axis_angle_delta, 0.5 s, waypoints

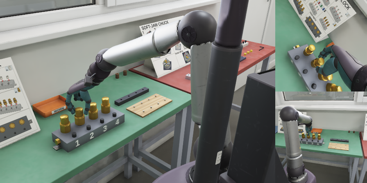R 506 242 99, 0 -2 -100, 72 69 -2, 32, tips 15 23 124, 24 70 125, 6 71 126, -10 40 66, -21 39 60. Base. Camera -397 541 644, 77 -47 -44, -51 -86 2

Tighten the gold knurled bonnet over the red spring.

position: 0.1 0.1 0.2; rotation: 0.02 0.01 1.00 62.4; gripper: 3.3; thumb: 0.0 0.0 0.0; index: 0.0 0.0 0.0; middle: -0.1 0.0 0.0; ring: 0.0 0.0 0.0; little: 0.0 0.0 0.0
base: 0.0 0.0 0.0
